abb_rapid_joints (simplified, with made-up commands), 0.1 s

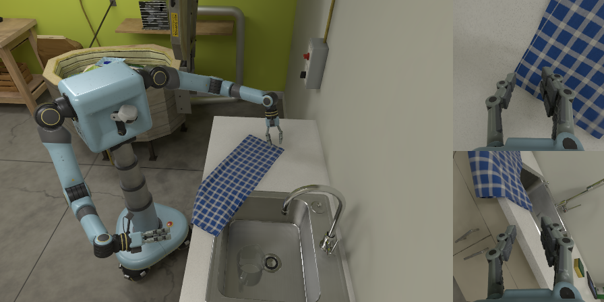R joints 26 8 75 80 -77 48, 580 -96 982, 30 92 -26, 60 3 80, 40. L joints 14 64 71 76 -73 112, 476 638 970, 40 -13 -91, -71 -67 -22, 40. Torso joints 512. Camera 1243 -339 2031, -56 47 -68, 65 76 -1
T_ROB_R: MoveAbsJ [25.7,8.3,74.6,79.9,-77.4,47.5], v10, fine, tool0;
T_ROB_R: g_MoveTo 40.0;
T_ROB_L: MoveAbsJ [13.7,63.6,70.7,75.9,-73.2,111.8], v10, fine, tool0;
T_ROB_L: g_MoveTo 40.3;
Set_torso [511.8];

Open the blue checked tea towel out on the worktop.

T_ROB_R: MoveAbsJ [23.2,8.8,75.5,83.1,-75.4,39.1], v150, fine, tool0;
T_ROB_L: MoveAbsJ [16.4,61.8,73.3,72.6,-77.8,111.8], v150, fine, tool0;
T_ROB_L: g_MoveTo 43.4;
